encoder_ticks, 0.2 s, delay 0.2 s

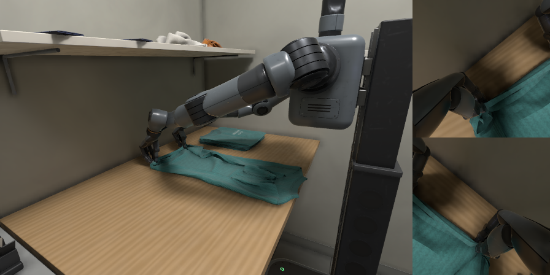R joints 50 9 -29 48 20 -66 32, 717 -110 830, -21 1 -98, 98 -2 -21, 0, tips 14 37 124, 24 50 125, 6 52 125, -13 47 120. L joints 63 22 -69 49 54 -56 44, 725 98 828, -22 0 -98, -98 2 22, 0, tips 14 -42 123, 24 -53 126, 6 -54 126, -13 -48 121. Torso joints 689. Base. Camera -6 833 1251, 49 -82 -31, -86 -51 -3
2612,2151,1717,2597,2272,1293,2412,0,14,37,124,24,50,125,6,52,125,-13,47,120,2763,2295,1265,2602,2662,1415,2549,0,14,-42,123,24,-53,126,6,-54,126,-13,-48,121,689,0,0,2048

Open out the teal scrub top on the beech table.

2601,2154,1712,2606,2255,1317,2422,6,17,30,123,25,65,125,6,65,125,-15,67,122,2752,2301,1260,2614,2632,1443,2573,5,17,-31,122,25,-64,125,6,-65,124,-14,-66,122,689,0,0,2048
